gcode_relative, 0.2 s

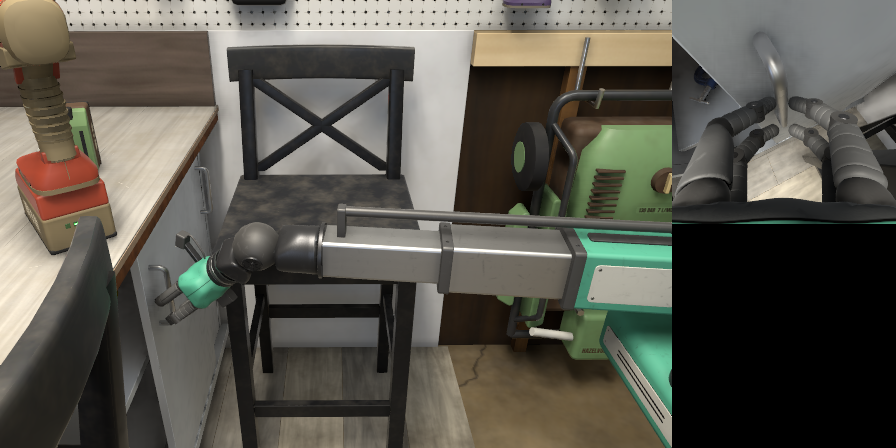R 218 950 546, 31 69 -66, 91 -41 -1, 13, tips 19 -16 146, 18 13 146, -18 13 145, -18 -14 146. Camera -574 664 1137, 88 0 -48, 0 -100 0

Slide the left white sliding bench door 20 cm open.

G91 G1 X0.0 Y0.0 Z0.0 A0.0 B0.0 C0.0 S24.1
M100 (thumb) 0.0 1.7 0.9
M100 (index) 0.0 -1.0 0.5
M100 (middle) 0.0 -1.2 0.3
M100 (ring) 0.0 1.3 -0.2
